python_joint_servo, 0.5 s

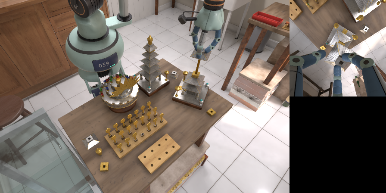R joints -29 26 82 -6 65 -91, 478 255 267, 2 -3 -100, -54 84 -3, 34, tips 0 -38 147, 17 9 148, -17 9 148. Torso joints 272. Base. Camera 856 -201 655, -57 31 -76, 51 86 -3
arm.servo_j([-0.508, 0.451, 1.435, -0.109, 1.133, -1.594])
arm.gripper.move(0.034)
arm.move_thumb(0.000, -0.038, 0.147)
arm.move_index(0.017, 0.009, 0.148)
arm.move_middle(-0.017, 0.009, 0.148)
torso.move(0.272)
base.move(0.000, 0.000, 0.000)

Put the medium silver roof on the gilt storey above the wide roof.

arm.servo_j([-0.503, 0.493, 1.487, -0.114, 1.038, -1.587])
arm.gripper.move(0.019)
arm.move_thumb(0.000, -0.039, 0.147)
arm.move_index(0.007, 0.008, 0.144)
arm.move_middle(-0.007, 0.007, 0.144)
